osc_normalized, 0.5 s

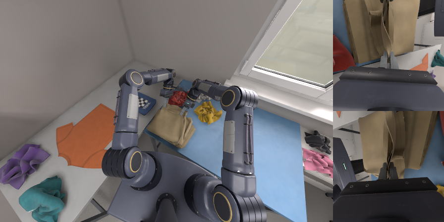R 480 57 890, -50 29 -82, 84 -6 -54, 7. L 509 188 891, -57 -5 -82, -79 29 54, 6. Base. Camera 42 23 1555, 53 18 -83, 32 -95 0

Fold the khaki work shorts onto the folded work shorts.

[0.126, -0.025, -0.148, 0.022, 0.093, 0.014, 0.91, 0.135, -0.028, -0.152, 0.012, 0.080, -0.020, 0.93, 0.000, 0.000, 0.000]
